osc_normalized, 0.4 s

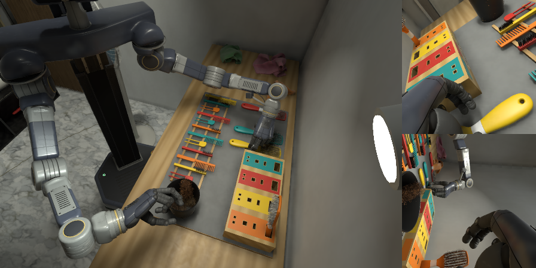R 660 19 223, 53 70 -47, -61 70 36, 34, tips 15 22 124, 23 71 125, 6 71 125, -10 41 66, -21 39 60. L 498 471 60, -9 -8 -99, -67 74 0, 34, tips 15 -22 124, 23 -71 125, 6 -72 125, -10 -40 66, -22 -39 59. Base. Camera 884 -60 850, -52 35 -78, 51 86 4

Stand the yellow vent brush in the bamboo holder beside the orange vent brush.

[0.000, 0.000, 0.000, 0.000, 0.000, 0.000, 0.29, 0.000, 0.000, 0.000, 0.000, 0.000, 0.000, 0.000, 0.000, 0.000, 0.000, 0.000, 0.000, 0.000, 0.000, 0.000, -0.011, -0.009, -0.166, -0.001, 0.001, 0.010, 0.21, 0.000, 0.000, 0.000, 0.000, 0.000, 0.000, 0.000, 0.000, 0.000, 0.000, 0.000, 0.000, 0.000, 0.000, 0.000, 0.000, 0.000, 0.000]
